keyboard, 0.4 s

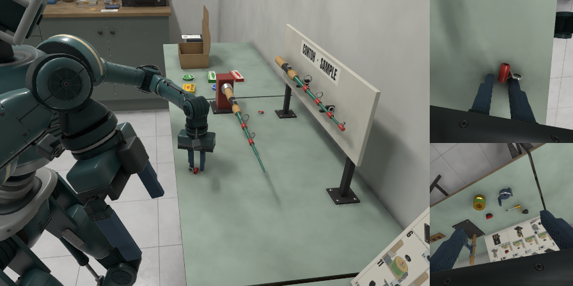R -91 347 373, 38 92 -5, 11 0 99, 110. L -46 673 963, 0 100 0, -98 0 18, 23. Base. Camera 1505, 1 52 85, 100 -2 0

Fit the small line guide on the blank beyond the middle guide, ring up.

L> r1 q1 x3
